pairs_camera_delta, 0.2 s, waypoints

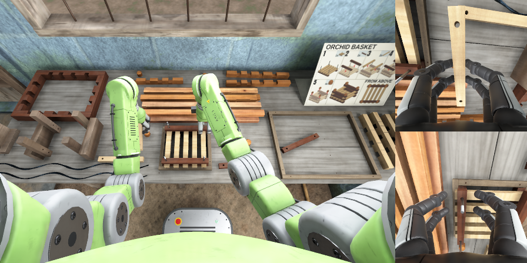R 28 -33 837, 0 46 89, 6 89 -46, 50, tips 18 -33 146, 18 33 147, -18 33 147, -18 -33 146. L -256 -14 808, -8 46 89, -99 3 -10, 15, tips 19 12 146, 18 -20 146, -18 -17 146, -18 14 146. Base. Head 0 62. Camera 1604, 0 -47 -88

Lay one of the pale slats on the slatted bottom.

R: position x=+61 y=-1 z=+2 rotation rx=-0.3 ry=-1.2 rz=-2.2 grip=+1 thumb thumb_x=+0 thumb_y=-1 thumb_z=+0 index index_x=+0 index_y=+1 index_z=+0 middle middle_x=+0 middle_y=+1 middle_z=+0 ring ring_x=+0 ring_y=-1 ring_z=+0 | L: position x=+46 y=+15 z=-24 rotation rx=-1.0 ry=+0.8 rz=+3.5 grip=-15 thumb thumb_x=+0 thumb_y=-27 thumb_z=-16 index index_x=+0 index_y=+37 index_z=-20 middle middle_x=+0 middle_y=+37 middle_z=-21 ring ring_x=+0 ring_y=-34 ring_z=-20 | base forward=+0 left=+0 turn_left=+0.0 | head pan=+0.0 tilt=-0.1
